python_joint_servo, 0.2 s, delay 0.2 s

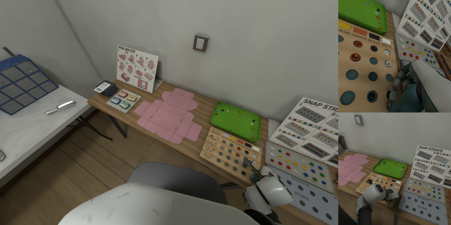R joints -43 37 127 -11 -67 80, 236 -398 836, 0 0 -100, 69 -73 0, 3, tips 18 33 106, 19 58 108, 7 45 63, -10 42 56, -22 42 51. Torso joints 404. Base. Camera 66 10 1498, 58 13 -80, 20 -98 0
arm.servo_j([-0.748, 0.651, 2.211, -0.186, -1.177, 1.396])
arm.gripper.move(0.003)
arm.move_thumb(0.018, 0.033, 0.106)
arm.move_index(0.019, 0.058, 0.108)
arm.move_middle(0.007, 0.045, 0.063)
arm.move_ring(-0.010, 0.042, 0.056)
arm.move_little(-0.022, 0.042, 0.051)
torso.move(0.404)
base.move(0.000, 0.000, 0.000)

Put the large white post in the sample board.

arm.servo_j([-0.733, 0.569, 2.172, -0.232, -1.192, 1.409])
arm.gripper.move(0.000)
arm.move_thumb(0.018, 0.037, 0.104)
arm.move_index(0.019, 0.054, 0.106)
arm.move_middle(0.007, 0.044, 0.063)
arm.move_ring(-0.011, 0.042, 0.057)
arm.move_little(-0.021, 0.042, 0.051)
